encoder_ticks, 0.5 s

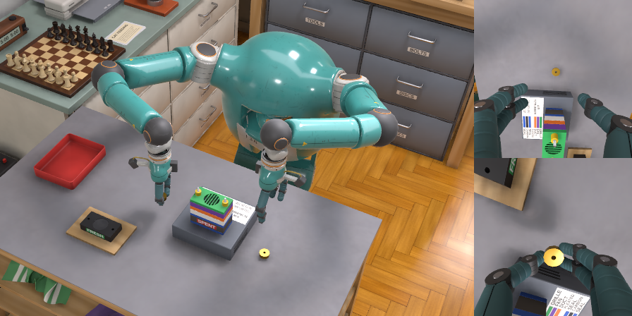R joints 119 68 -76 98 102 -93 -139, 532 -186 76, 0 -1 -100, -96 -28 0, 17, tips 0 -18 145, 12 16 146, -12 15 146. L joints 135 55 -80 76 109 -102 -135, 565 126 187, 0 1 -100, 99 -14 0, 71, tips 0 45 146, 12 -44 147, -12 -44 146. Torso joints 370. Base. Camera 1637 357 1366, -70 -21 -68, -32 95 3
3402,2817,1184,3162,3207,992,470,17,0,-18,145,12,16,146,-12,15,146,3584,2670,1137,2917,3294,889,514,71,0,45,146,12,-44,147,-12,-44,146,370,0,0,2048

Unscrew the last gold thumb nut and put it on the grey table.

3326,2817,1171,3190,3149,1058,474,2,0,-3,139,12,3,141,-12,5,142,3585,2663,1138,2914,3293,889,518,72,0,45,146,12,-44,147,-12,-44,147,370,0,0,2048
